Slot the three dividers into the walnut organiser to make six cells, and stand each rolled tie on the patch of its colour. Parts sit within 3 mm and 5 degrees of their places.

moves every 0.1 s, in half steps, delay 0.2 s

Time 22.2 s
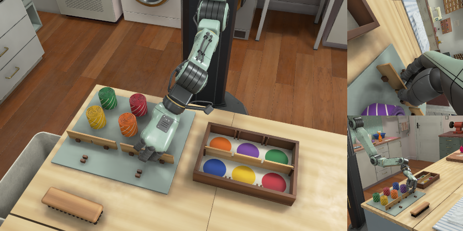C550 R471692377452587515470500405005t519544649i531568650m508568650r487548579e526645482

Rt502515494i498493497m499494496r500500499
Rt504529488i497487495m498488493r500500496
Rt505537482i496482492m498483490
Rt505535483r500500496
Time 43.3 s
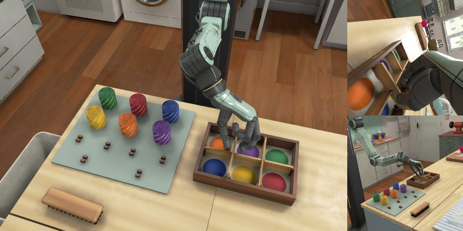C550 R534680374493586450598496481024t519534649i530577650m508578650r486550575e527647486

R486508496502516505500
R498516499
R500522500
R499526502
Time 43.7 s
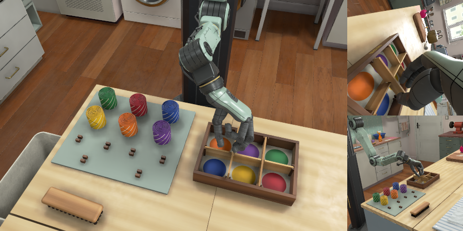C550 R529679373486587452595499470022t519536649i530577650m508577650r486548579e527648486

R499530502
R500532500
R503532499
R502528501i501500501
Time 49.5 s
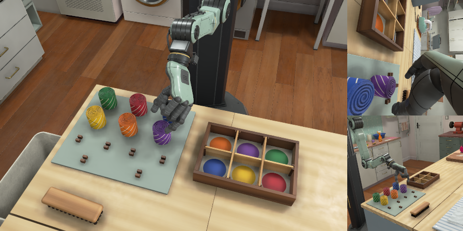C550 R483676396439572468546500411047t520511649i519602650m507552590r486548580e532658515

R501534498t500505500i500495500
R500536500
R500534500t500504500i500495500
R500526500t500504500i500495500
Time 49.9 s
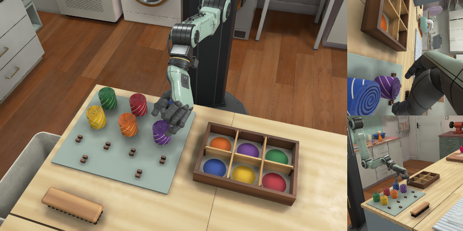C550 R483681395439572468546500411044t520513649i519600650m507552590r486548580e532658516

R500514500i500495500
Rt500504500i500495500
Rt500504500i500495500
Rt500504500i500495500
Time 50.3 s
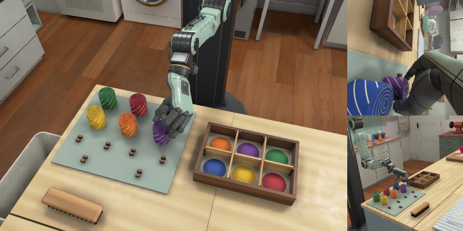C550 R483686395439572468547500411036t520518649i520594650m507552590r486548580e533658517

Rt500501500i500498500
Rt501507499i501492499m501500498r500500498
Rt501513498i501487498m501500496r500500496
Rt501515497i502485497
R500498500t501516497i502483497m500500496r500500496
R500484500m500500496r500500497
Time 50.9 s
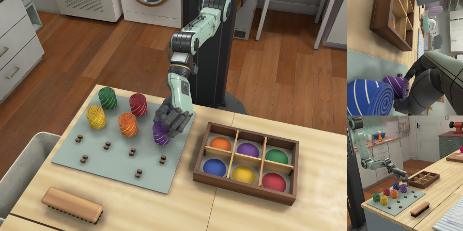C550 R483686395439572468547500411032t520521649i520590650m508552588r486548578e533658517

R503466499m500500496r500500497
R510446498m500500496r500501497
R524434496500498500500
R550442488500494500500m500500496r500501497
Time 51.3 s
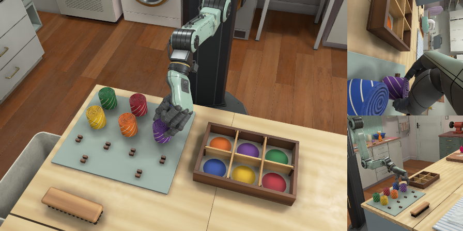C550 R483683395439572468547500411031t520521649i520590650m508552582r486548574e532658516

R575460482500492500500
R591478481500492500500m500501497r500501497
R595488481500492500500
R598496480500492500500
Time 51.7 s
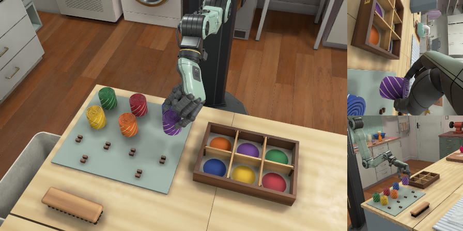C550 R493671393440572465550500413031t520521649i520590650m508552578r486550570e533657514

R599500478500490500500m500501499r500502499
R599500478501490498500
R598500480499490497500
R595502481498490499500
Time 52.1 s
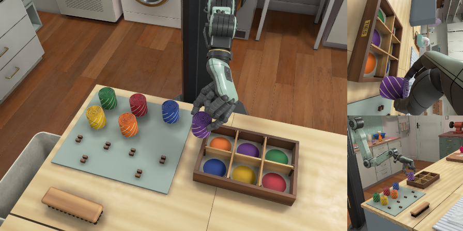C550 R515669388442572462555500417031t520521648i520590650m508554576r486551568e537657513

R591504481500490500500
R584510482500492500500
R571518485501492498500
R549520490
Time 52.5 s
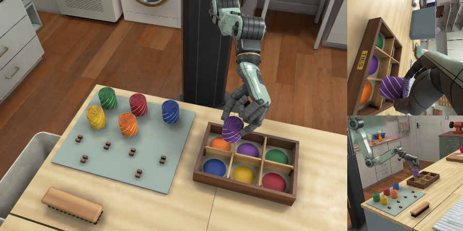C550 R537670384445572458561500421032t520521648i520590650m508554576r486552568e541657509

R527522495
R510516498498498499500
R503504499
hold
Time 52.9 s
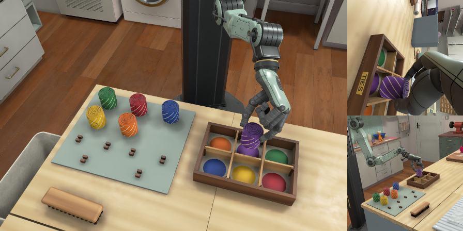C550 R549674381446572456563500423032t520521648i520590650m508554576r486552568e543656508

hold
R498512499
R497528501
R497542501
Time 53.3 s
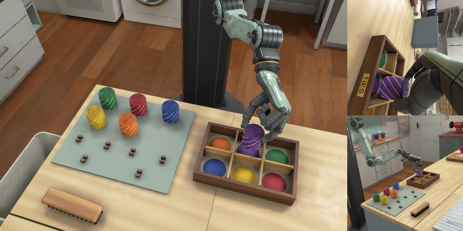C550 R549675381447572455564499423032t520521648i520590650m508554576r486552568e543656508

R499546502
R499538502
R500524500t500512498i501488498
R500510500t500504500i500496500
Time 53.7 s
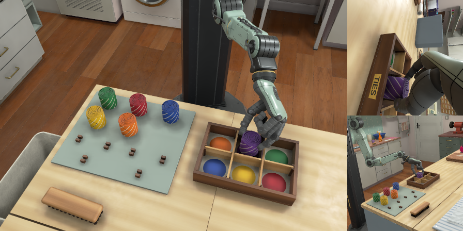C550 R549684381447572455564500423032t520521648i520590650m508554576r486552568e543657510

Rt500499500i500501500
hold
Rt500499500i500501500
hold
Rt500498500i500502500
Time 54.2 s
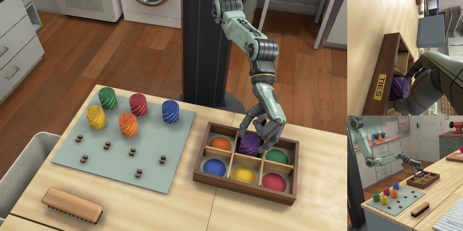C550 R549686381447572455564499423035t520519649i520592650m508554576r486552568e542657511

Rt500498500
hold
R500496500i500501500m500499506r500498505
R500484500t500496500i500505500m500498509r500497508
R497468501t500493500i500508500m500498509r500497508
R488452507m500500507r500499506
R474442517500502500500m500500505r500499504
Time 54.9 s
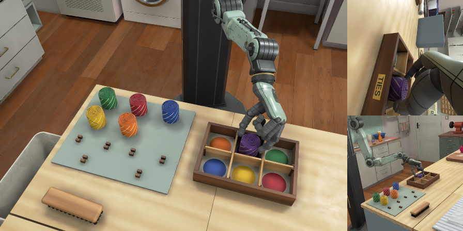C550 R549685381447572455564499423038t520517649i520595650m508553581r486550572e542657511

R451454530501504498500r500500503
R429472542503504499500
R418486547502506501500
R416494551500506500500
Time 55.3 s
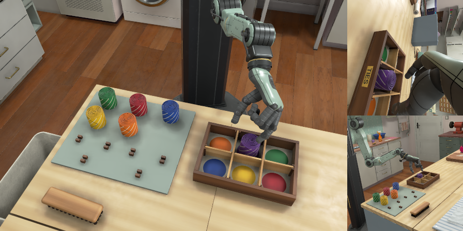C550 R543674385447572456563499422047t520511649i520601650m508552589r486548579e541657512

R415498553503506499500m500500501
R414500550503506499500
R414500550502506501500
R414502550502506501500
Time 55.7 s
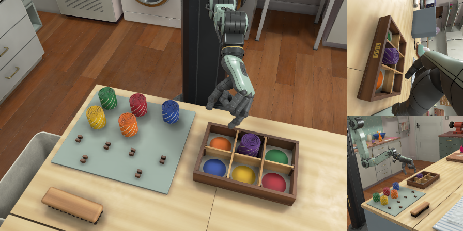C550 R524672396446573458560499420047t520510649i520601650m508552589r486549579e538659522

R417502549502506501500
R420502546502506501500
R428506545503506499500
R437510539501506498500
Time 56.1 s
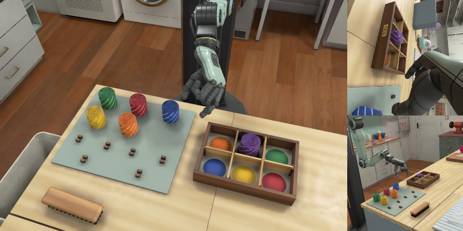C550 R505672407445574461558499418047t519510649i520602650m508552590r486549579e538659529

R454514527
R470518517
R488512507501502503500
hold
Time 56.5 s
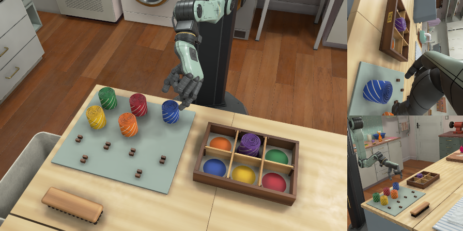C550 R491674416445575463555499416047t519510649i520602650m508552590r486549579e539659532

hold
hold
R498512499
R498526499t500502500i500499500
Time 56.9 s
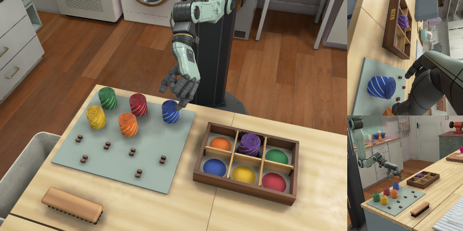C550 R489676417444574463554500416047t519510649i520602650m508552590r486549579e539659533

R500534500t500505500i500495500
R503536499t500505500
R502532501t500505500i500495500
R500526500t500504500i500495500
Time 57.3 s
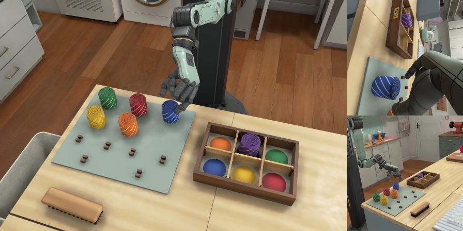C550 R489680417444574464554500416045t520512649i520600650m508552590r486549579e540659534

R500516500t500504500i500495500
Rt500504500i500495500
Rt500504500i500495500
Rt500504500i500495500
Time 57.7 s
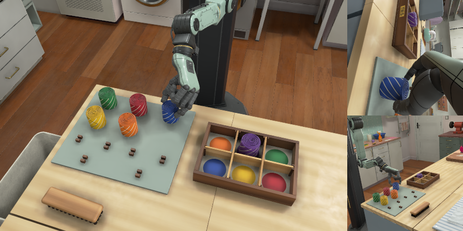C550 R489686417444574464554500416036t520518649i520593650m508552590r486549579e541659535

Rt500502500i500497500
Rt501507499i501492499m500500497r500500498
Rt501513498i502487498m500499496r500500496
Rt501515498i502485497
R500496500t501517498i502483497m500500496r500500497
R500482500m500500496r500500497
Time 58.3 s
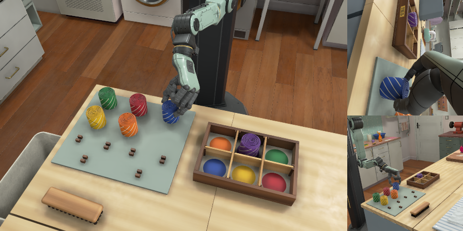C550 R489686417444574464554500416031t520520649i520589650m508552587r486549577e541659536

R501466498m500500496r500500497
R507446490m500500496r500501497
R516432476m500500496r500501497
R532442451
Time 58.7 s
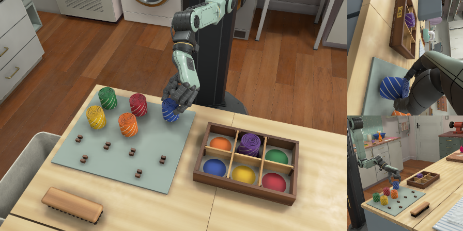C550 R489682417444574463554500416030t520521649i520589650m508551583r486549573e540659535

R544462430m500501497r500501497
R552480418
R556492414
R559496413500498500500m500502498r500501498
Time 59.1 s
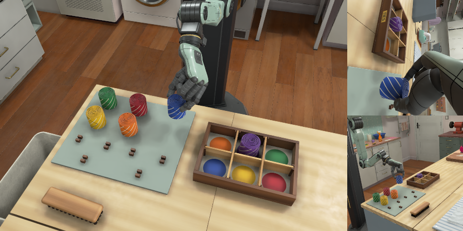C550 R496670407443574464554500416030t520521649i520589650m508552578r486550570e536659525

R560498411
R557502412498498499500
R553506417
R549510426
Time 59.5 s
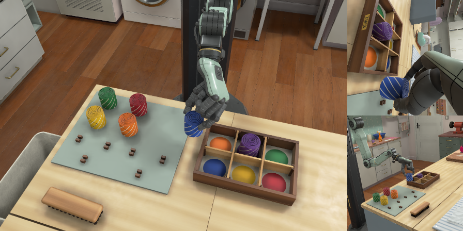C550 R509669387443574464554501416032t520521649i520589650m508554576r486551567e535657509

R543516436498496499500
R529522456
R516524476
R504518491
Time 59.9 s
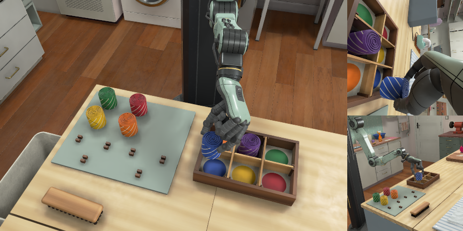C550 R520671370444574463555500416032t520521649i520589650m508554575r486551567e537653496

R501506498
hold
hold
R500514500
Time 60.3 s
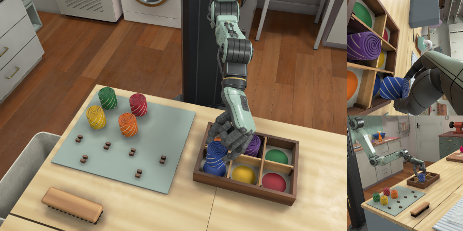C550 R522675367444574463556500417032t520521649i520589650m508554575r486551567e537652494

R498528499
R498542499
R499548502
R499538502
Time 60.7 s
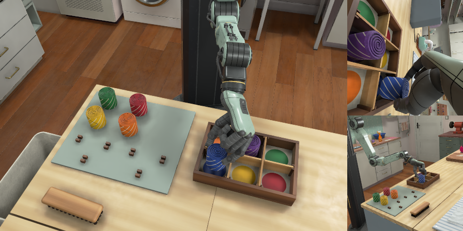C550 R522679366444574463556500417032t520521649i520589650m508554575r486551567e537652495

R500524500t500512498i501488498
Rt500504500i500496500
Rt500499500i500501500
hold
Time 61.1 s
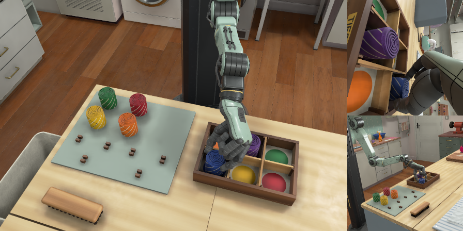C550 R522686367444574462556500417032t519521649i519589650m508554575r486551567e537653496

Rt501499500
Ri500501500
Rt500497500i500503500
Rt500496500i500504500
Rt500497500m500500501r500499501
R500496500t500499500i500501500m500499506r500498506
R500482500t500498500i500504500m500498509r500499507
